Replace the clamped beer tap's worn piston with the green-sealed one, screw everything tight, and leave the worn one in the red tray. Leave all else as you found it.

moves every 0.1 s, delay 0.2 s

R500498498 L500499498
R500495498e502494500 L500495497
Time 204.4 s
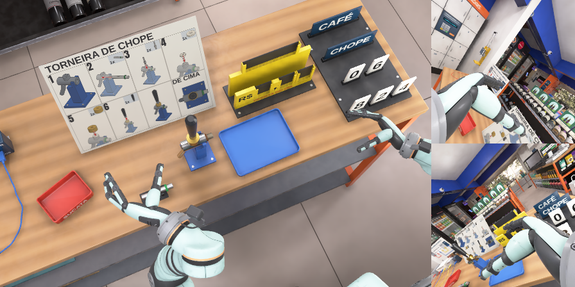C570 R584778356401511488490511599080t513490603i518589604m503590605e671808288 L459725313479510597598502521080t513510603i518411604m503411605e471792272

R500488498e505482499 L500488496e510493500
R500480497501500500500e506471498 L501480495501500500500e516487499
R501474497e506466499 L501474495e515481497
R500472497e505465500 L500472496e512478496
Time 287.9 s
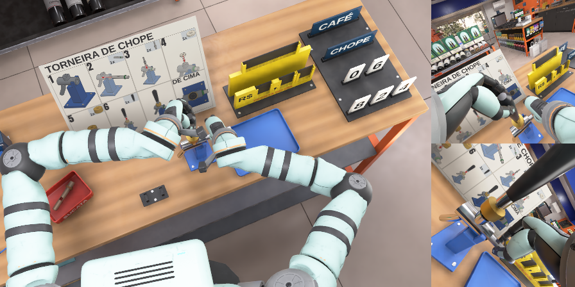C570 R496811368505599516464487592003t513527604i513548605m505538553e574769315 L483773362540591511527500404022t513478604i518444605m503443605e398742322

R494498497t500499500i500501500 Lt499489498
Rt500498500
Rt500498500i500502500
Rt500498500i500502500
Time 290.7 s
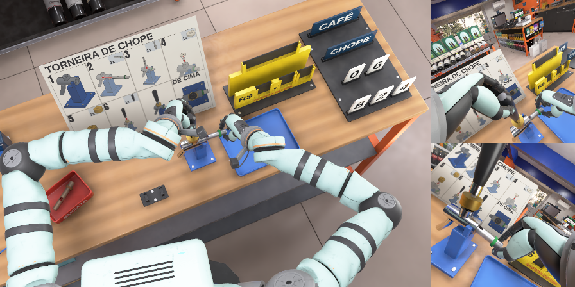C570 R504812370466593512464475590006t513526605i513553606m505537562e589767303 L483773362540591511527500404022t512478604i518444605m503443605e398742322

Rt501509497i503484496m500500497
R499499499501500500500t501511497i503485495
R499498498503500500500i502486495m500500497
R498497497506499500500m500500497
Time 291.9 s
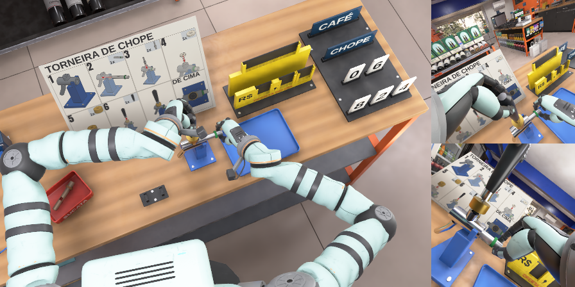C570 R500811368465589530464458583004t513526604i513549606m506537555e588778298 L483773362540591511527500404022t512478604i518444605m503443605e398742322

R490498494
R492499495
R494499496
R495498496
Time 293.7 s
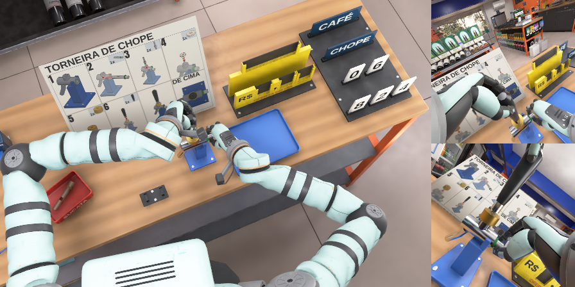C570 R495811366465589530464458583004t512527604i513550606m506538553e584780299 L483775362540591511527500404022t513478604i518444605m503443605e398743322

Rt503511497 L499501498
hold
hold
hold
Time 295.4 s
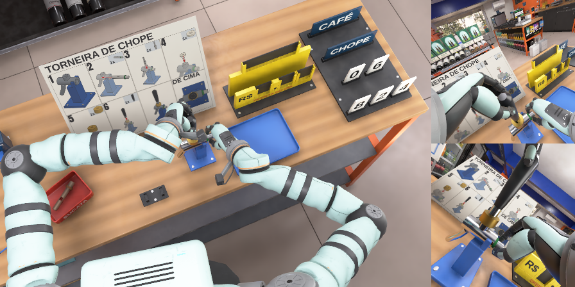C570 R494811366465589530464458583009t512524604i513554606m506538553e584780299 L483777362540591511527500404029t512482605i518441605m503440605e398744322

Rt500498500i500503500m500498507 Lt501503500m500498500
hold
Rm500499504 Li500499500
Rt500498500i500501500 L499499499m500499500
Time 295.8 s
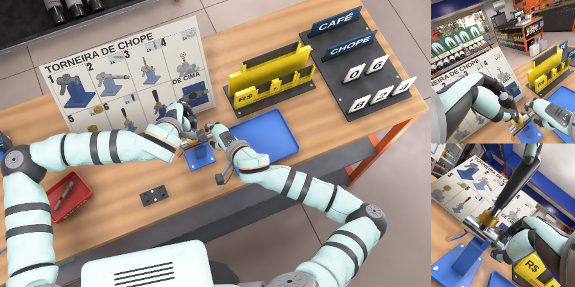C570 R494811366465589530464458583015t513520604i513559605m506537559e584780299 L483777362540591511527500404037t512486605i518436605m503436605e398744322

R502497500t500497500i500502500m499500502 L498502498500496499500t500506500i500493500m500493500
R505496501 L497507497501490498500t500508500i500492500m500492500
R509494503 L496513495502484498500
R514491505i500501500 L497517494502478498500e515509503
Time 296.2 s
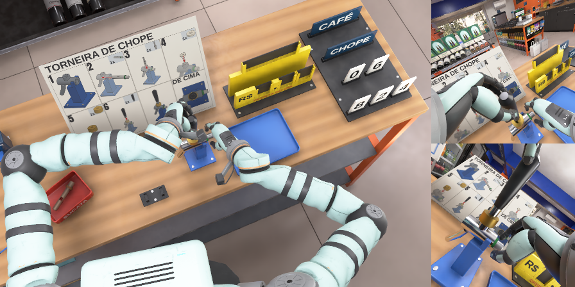C570 R495811366465589530464458583017t513519604i513560605m505536562e585779299 L482778362540591513531500405043t513488605i518433606m503433605e399745322

R516490506t500496500i500504500 L503517493502478498500e529562497
R514490505t500491500i500509500 L504514495502482498500e547622475
R512490504499500500500t500486500i500514500 L497514499500483499500e553614461
R511490503i500511500 L493515500500482500500e548570461
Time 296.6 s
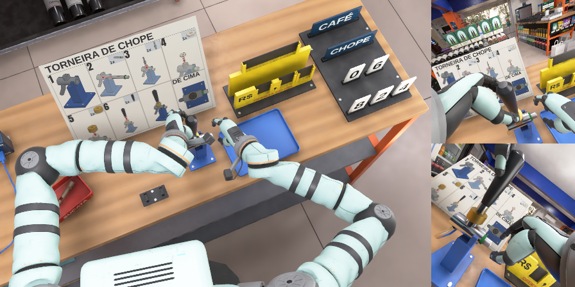C570 R501808369465589530464458583021t512516604i513563605m505536562e589774298 L483785360538589527557501418053t513494605i518428605m503428605e411771319

R510490504 L497513497501484500500e541541468
R513487505500500499500 L499513496501484501500e537527471
R521482508498500499500 L501520498501480501500e538521472
R529476510 L503524500501479501500t500496500i500504500m500504500e534514475
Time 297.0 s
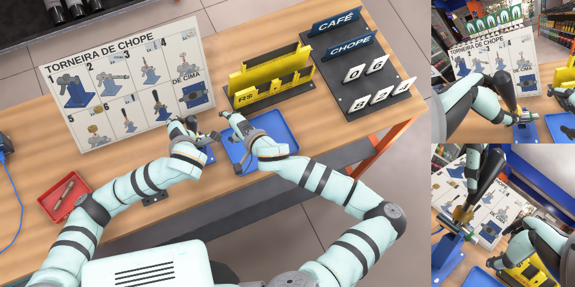C570 R507804371465589529464459584039t512504604i513575606m505536562e592767298 L482791360532589534575499434053t513494605i518428605m503428605e430794304

R534475508498501499500 L503523501501485501500t500497500i500502500m500501500e522507484
R535475505498501499500 L502517501501492500500t500499500i499500500e509502493
R535476501 L500511501500496500500i499500500m501500500
R535478498499500499500 L499506500t500496500i500503500m500502500
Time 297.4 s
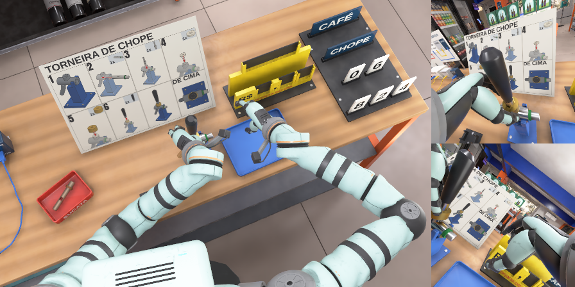C570 R520795375466590527464461585040t512503604i513576605m505536562e599751294 L483801361521589541589500454049t513491605i518430605m503430605e440799296

R535479497 Lt500497500m500503500
R531481497499500500500 L499499499t500497500i500502500m500501500
R522485498499500500500 Lt499500500
R513490498 Lm500501500
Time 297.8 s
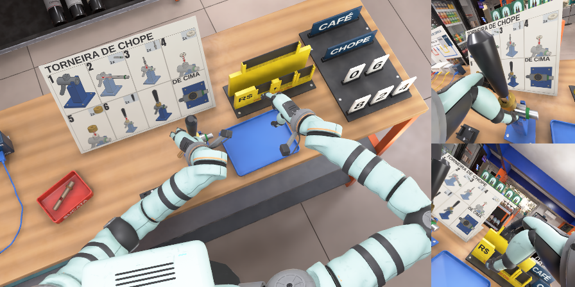C570 R536786375467591525464463585040t512503604i513576605m505536562e603737286 L483803362520589541590500456045t513489605i518432605m503431605e440799296

R505495499
hold
hold
hold
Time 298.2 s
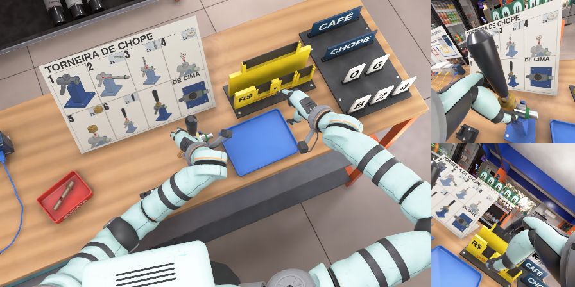C570 R542783375466591525464463586040t512503604i513576605m505536562e603734284 L483803362520589541590500456045t512489605i517432605m503432605e440799296

hold
Lt501500500
R498498498
R497499497
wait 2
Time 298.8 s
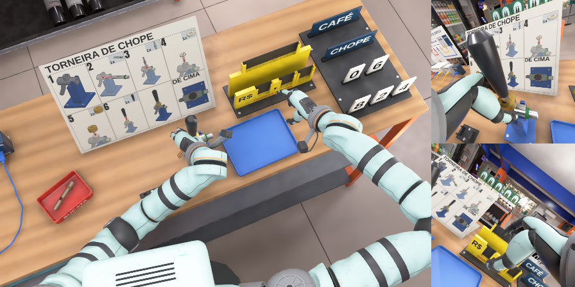C570 R541783374467591525464463586040t512503604i513576605m505536562e604734284 L483803362520589541590500456044t513489605i517432605m503432605e440799296

R499498499 L499498499501500500500t500499500i500501500m500501500
L499498499502500499500t500494500i500507500m500507500
Lt500488500i500512500m500512500
L498498499500501500500t500488500i500512500m500511500
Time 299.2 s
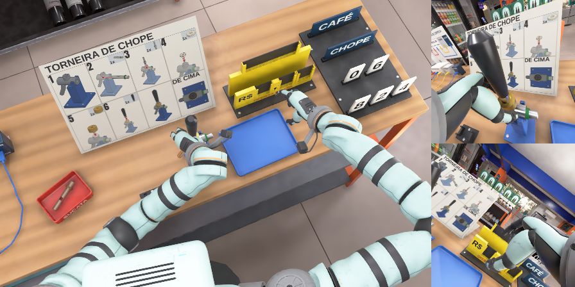C570 R542783374466591525464463586040t512503604i513576605m505536562e604734284 L483803362521588543590500456042t513488605i517434605m503434605e440799296

L498498499500507500500t500497500i500502500m500501500
L498499499500516500500t500493498i500503499m500500499e469496516
L498499500500529500500t501488496i500507497m500501498
L497499501500540500500t500488497m500503499
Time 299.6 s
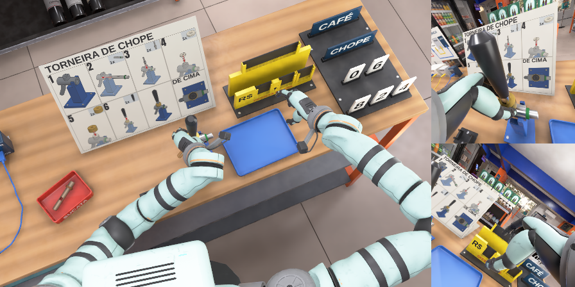C570 R542783374466591525464463586040t512503604i513576605m505536562e603734284 L483803362525588540584500446030t513482605i517439606m503439605e433798299

L496499502499549500500t501487497i500511498m500506499
L496499502498556500500
L498499502498558499500
L499499502499558499500t499487497
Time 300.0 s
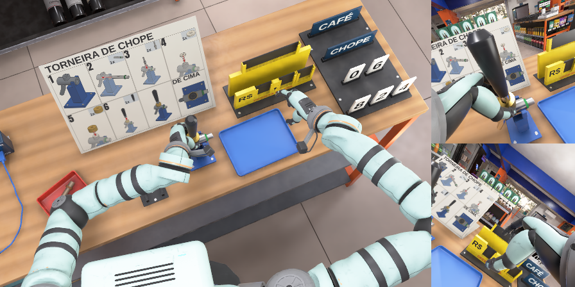C570 R541783374467591525464463586040t512503604i513576605m505536562e604734284 L483804362544589514529500404028t514481604i518440605m503441605e403787309

L499498502500558499500
L500498503500557498500e499482510
L501498503499556498500
L502497503499556498500
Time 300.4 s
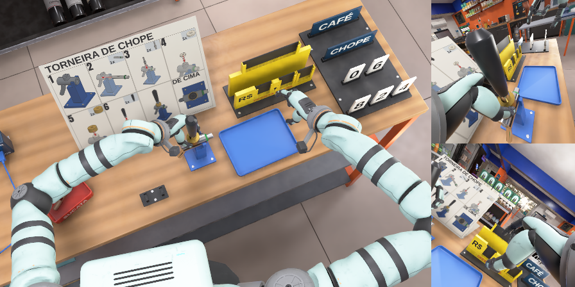C570 R542783374467591525464464586040t512503604i513576605m505536562e604734284 L483804362538589474446499416028t513481604i518440606m503440605e392776313

L502497502500552498500
L502498501500546499500t500490498i499508498m501504499
L502497500500535499500t500496500i500502500m500501500
L501497498500521499500t499500500i500499500m500499500
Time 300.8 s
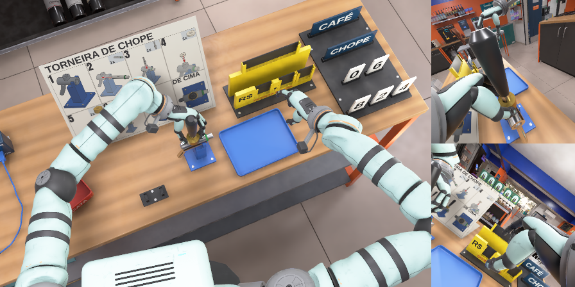C570 R542783374467591525464464586040t512503604i513576605m505536562e604734284 L483804363510588453403499478028t514481604i518440606m503441605e413769320

L499498498501504500500t499500500i500498500m500498500
L497498498501488501500t499501500i500498500m500497500
L496498498500472501500t499501500i500497500m500496500
L496499497500460500500t500504500i500494500m500495500
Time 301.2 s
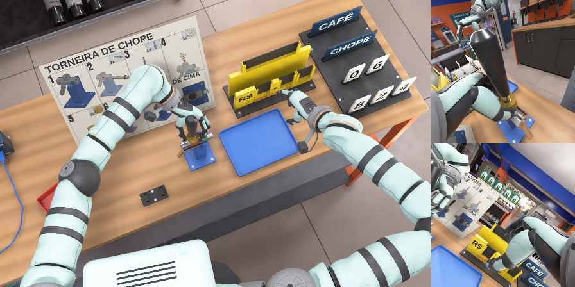C570 R542783374466591525464463586040t512503604i513576605m505536562e604734284 L483803363506588453401500486032t513484605i518438606m503439605e417767321

L496499496500451500500i500496500m500496500
L496499496500446500500t500503500e452512482
L497499495501445499500e468509485
L499499494501446499500e486511489
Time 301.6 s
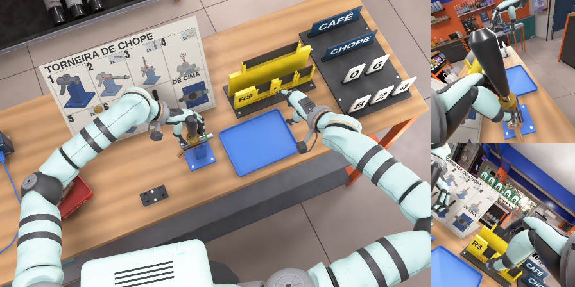C570 R541783374467591525464463586040t512503604i513576605m505536562e604734284 L482804363533589468433498425040t513487605i518434606m503434605e394774315

L500498495500445499500e507517494
L500498496501443499500
L500498497502442500500
L502497497502443500500e566534492
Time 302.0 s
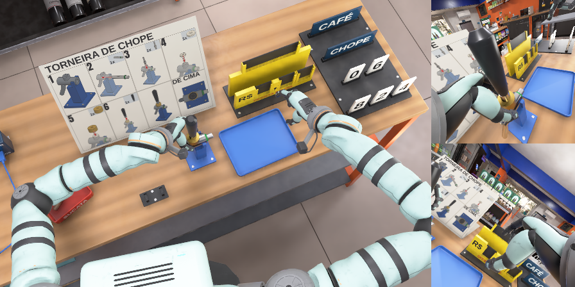C570 R541783374467591525464463586040t512503604i513576605m505536562e604734284 L482804362547588503510498401041t513487605i518434606m503434605e395780311

L503497497501447501500e580542478
L502498497501452502500t500497500i500504500m500502500
L501499496501464502500t500491500i500509500m500508500e570522469
L501499496501477502500t500496500i500504500m500504500e550511474
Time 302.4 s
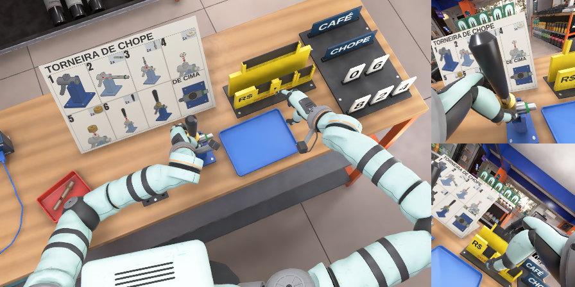C570 R542783374466591525464464586040t512503604i513576605m505536562e604734284 L483803362531588537578499437040t513487605i518434606m503434605e426796304

L499500498500494502500t500493499i500504499e516503491
L498500499500510501500t500489498i499507498m501503499e482496510
L497500500500526501500t501486497i499509498m501505499
L496499501500539501500t500487497m500505498
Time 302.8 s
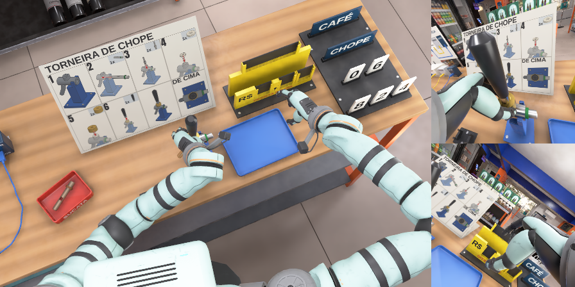C570 R542783374466591525464463586040t512503604i513576605m505536562e603734284 L483803362526588540585500447030t513481605i518439605m503438605e433798299

L496499501499549500500t500487497i500509498m500505499
L496500502499555500500t499486497
L497500502499558500500t498487497
L498499502499558500500
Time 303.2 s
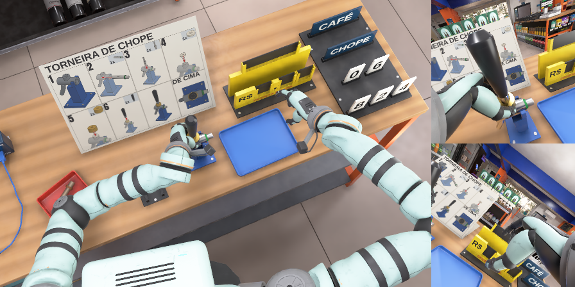C570 R541783374467591525464463586040t512503604i513576605m505536562e604734284 L483804362545588515531500405028t515480604i518441605m503440605e403788309

L498499503499557500500
L499499504500557499500e497481509
L500498504500556498500e520489513
L501498504499556498500e541488517
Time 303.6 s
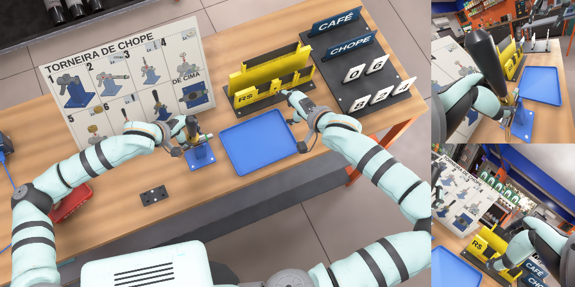C570 R542783374467591525464463586040t512503604i513576605m505536562e604734284 L483804362539589475448499415027t515479604i518440605m503439605e392776313

L501498503499553498500
L502498502500548499500t497490498i500507499m500504499
L502498501501536499500t499496499i500503499m500502499
L501498500501523499500t499500500i500499500m500499500
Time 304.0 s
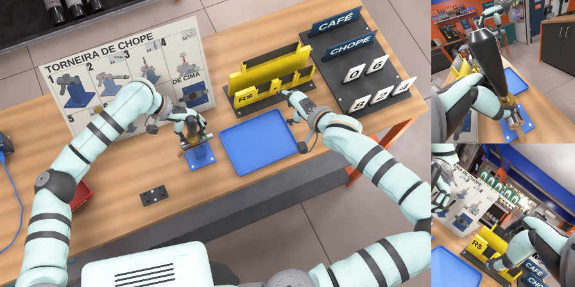C570 R542783374467591525464463586040t512503604i513576605m505536562e604734284 L483804362511588453403499476028t516480605i518440605m503439605e413769320

L499498499500506500500t499501500i500498500m500498500
L498498499500490500500t499501500i500498500m500497500
L497498499500474500500t499501500i500497500m500497500
L496498497500461500500t499505500i500495500m500495500
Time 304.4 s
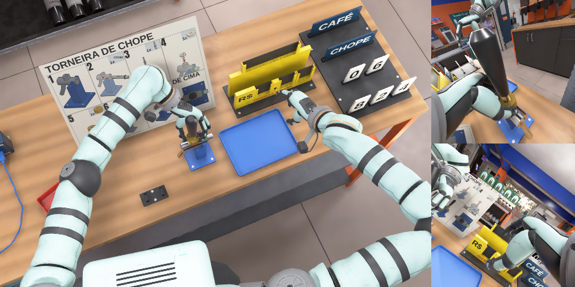C570 R542783374466591525464463586040t512503604i513576605m505536562e603734284 L483804363506588453401500487032t516483605i519438605m503438605e418767321

L495499495500451500500t498505499i499496500m500497500
L496499495501446500500t498504499
L498499495501445499500t498501500e466507486
L499499494500446499500t499500500e486512489
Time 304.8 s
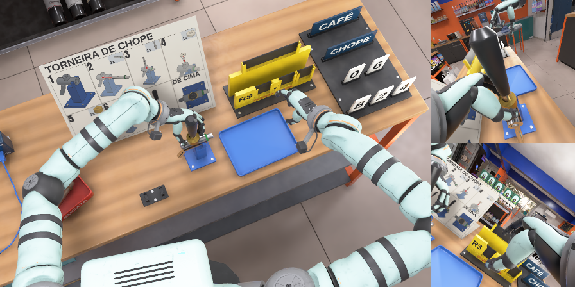C570 R541783374467591525464463586040t512503604i513576605m505536562e604734284 L482804363533589468432498426041t514488604i518434605m503434605e394773315

L500499495500446499500
L501498496501444499500
L500498497501442500500
L501497497501442501500e564533494
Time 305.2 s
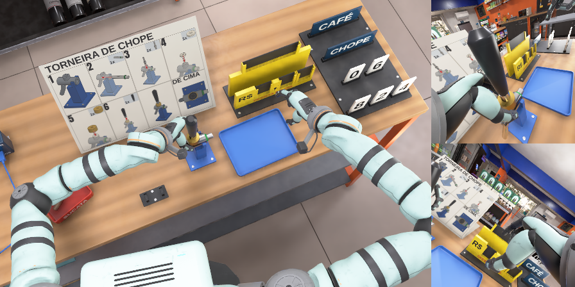C570 R541783374467591525464463586040t512503604i513576605m505536562e604734284 L483804362548588503508499400041t513488604i518434605m503434605e394780311

L502497496501447501500e579541480
L503498496501452502500t500498500i500502500m500502500e585538468
L502500496501463502500t500493500i500507500m500507500e572523468
L501500496500475502500t500491500i500509500m500509500e553511474
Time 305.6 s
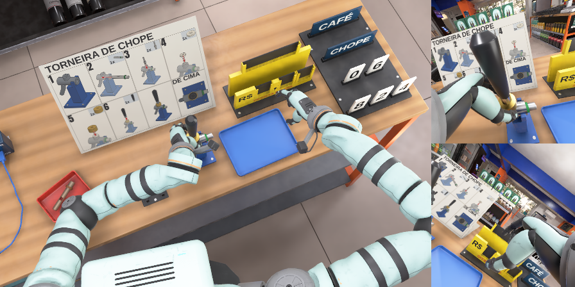C570 R542783374467591525464464586040t512503604i513576605m505536562e604734284 L483803362532587536577498436041t513487604i518434605m503434605e425796304

L500500497500487502500t500495500i500502500m500501500e531503484
Lt500492498i500504499m500501499
Lt501487497i500507498m500503498
Lt500491498i500505499m500502499
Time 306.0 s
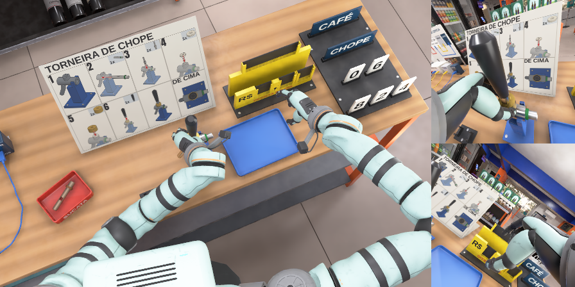C570 R542783374466591525464463586040t512503604i513576605m505536562e603734284 L483803362522588543590500456031t513482605i518439605m503438605e439799296

Lt500491498i500505499m500502499
L498499499499506500500t500489498i499506499m500503500
L498499499499513500500t500493499i499504499m500502500e474496515
L496499500500526500500t499492499i499505499
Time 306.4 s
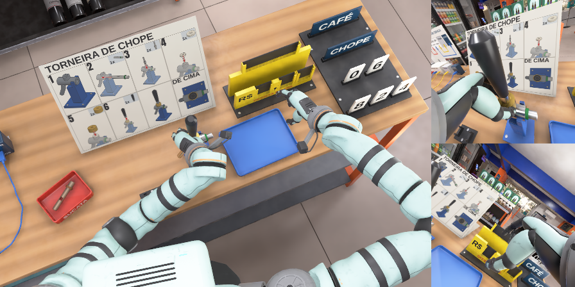C570 R542783374466591525464463586040t512503604i513576605m505536562e603734284 L483803362523588542588500453029t514481604i518440605m503439605e438799296

L496499501500539500500t499491498i500507499
L496500502499548500500t499489497m501503499
L496500502499554500500
L497500502499557500500
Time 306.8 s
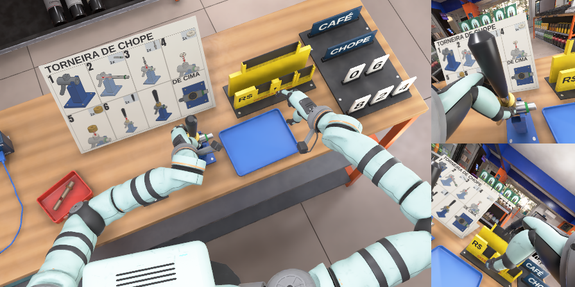C570 R541783374466591525464463586040t512503604i513576605m505536562e603734284 L483804362540588525553500415029t514481604i518440605m503439605e411792308

L498499502499559500500
L498499503499558500500
L499498504500557499500t499491498i499508498m500504499e495481509
L500498504500557498500e518488512
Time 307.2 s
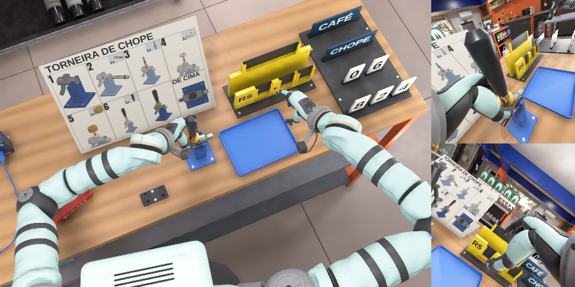C570 R541783374467591525464463586040t512503604i513576605m505536562e604734284 L483804362541589480459498409029t514480604i518439605m504438605e392778312

L501498504499556498500e539488517
L501498503500553498500
L502498502500548498500t498491499i500506499m500502500
L502497501500537499500t499496500i500502500m500501500
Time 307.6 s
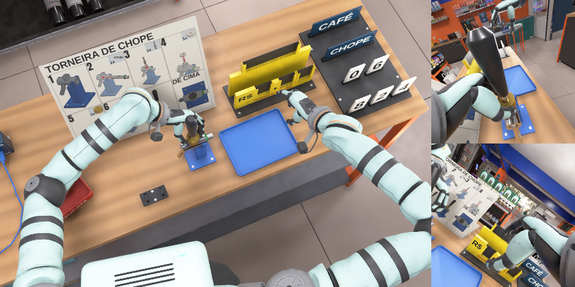C570 R542783374467591525464463586040t512503604i513576605m505536562e604734284 L483804362519588457409499459029t515481604i518440605m504439605e406772318

L501497500500524500500t499500500i500499500m500499500
L499497499501507500500t499501500i500499500m500498500
L498498498501492500500t499501499i500498500m500497500
L497498498500476500500t499501499i500497500m500497500
